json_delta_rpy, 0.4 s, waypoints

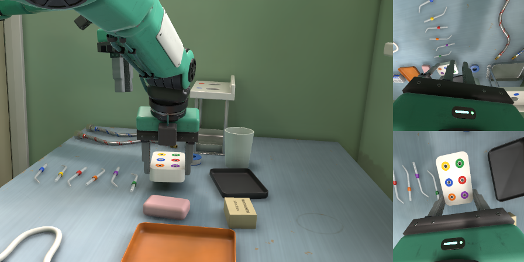R 692 -175 48, 16 25 -96, 85 -52 0, 67. L 677 2 180, 0 -14 -99, 84 54 -8, 20. Camera 300 -861 322, 54 81 -24, 84 -54 5

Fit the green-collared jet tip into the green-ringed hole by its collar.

{"right": {"position": {"x": 46.8, "y": -28.4, "z": 43.1}, "rotation": {"roll": 2.9, "pitch": -2.7, "yaw": 14.3}, "grip": 0.52}, "left": {"position": {"x": -7.6, "y": -31.8, "z": -22.1}, "rotation": {"roll": -1.8, "pitch": -1.5, "yaw": -15.2}}}
